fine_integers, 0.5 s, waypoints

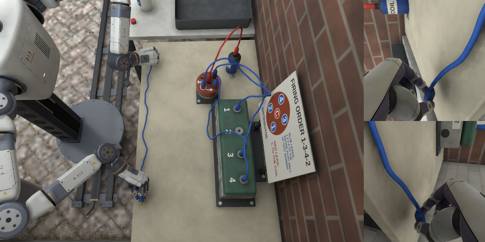R 476 -466 38, 4 -76 -65, 100 4 1, 3, tips 14 34 124, 17 60 125, 7 44 68, -10 40 60, -21 40 54. L 494 178 35, 6 75 -66, -100 7 -1, 3, tips 15 -34 124, 17 -60 126, 7 -44 68, -10 -40 61, -21 -39 55. Base. Camera 666 -543 1031, -3 36 -93, 100 0 -3
47572,-46633,3779,16778,17270,-7547,256,1424,3421,12415,1666,6004,12545,657,4351,6778,-976,3980,6012,-2095,3959,5430,49413,17776,3458,-16443,17557,7353,276,1479,-3383,12420,1679,-5954,12558,652,-4363,6819,-980,-3990,6085,-2097,-3944,5476,0,0,0

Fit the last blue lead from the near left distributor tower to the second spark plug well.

50726,-42138,14418,20601,15723,-4457,0,1913,6162,11287,2058,3254,11273,658,4353,6429,-971,4137,5643,-2107,4056,5195,50443,14997,12103,-20048,17104,4300,0,1909,-6185,11219,2067,-3149,11242,655,-4368,6335,-975,-4097,5718,-2124,-4060,5141,1,-6,-3
